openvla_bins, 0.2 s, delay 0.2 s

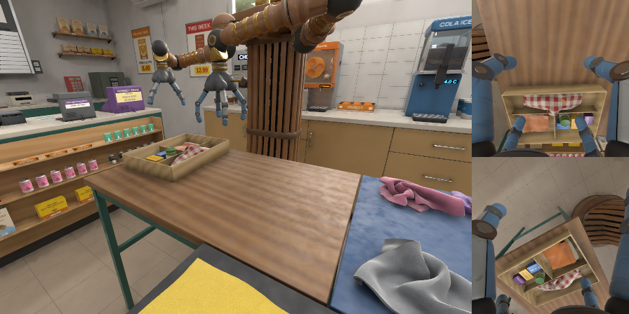R -401 -319 1237, 2 94 35, 95 10 -31, 195, tips 0 -110 179, 146 0 157, 0 110 179, -146 0 158. L -60 -166 889, 2 94 35, 21 34 -92, 160, tips 0 90 179, 90 0 179, 0 -90 179, -90 0 179. Base. Camera 391, -2 -93 -36

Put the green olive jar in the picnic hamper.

128 128 128 128 128 128 255 128 128 128 128 128 128 128 128 128 128 128 128 149 128 122 128 129 129 223 128 130 128 130 128 128 128 126 128 125 128 128 128 128 128
